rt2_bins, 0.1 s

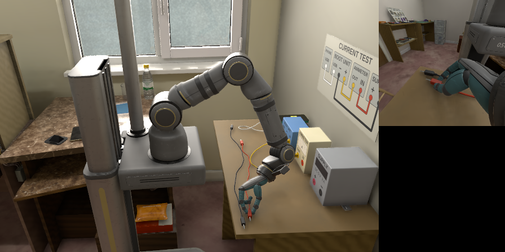R 299 -205 12, -12 -66 -74, -99 16 1, 0, tips 13 30 103, 13 49 104, 5 36 60. Base. Camera 78 -905 693, 5 88 -47, 100 -7 -3

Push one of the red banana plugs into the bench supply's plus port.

0 128 128 128 128 128 128 255 129 135 125 129 121 125 128 128 127 128 128 128
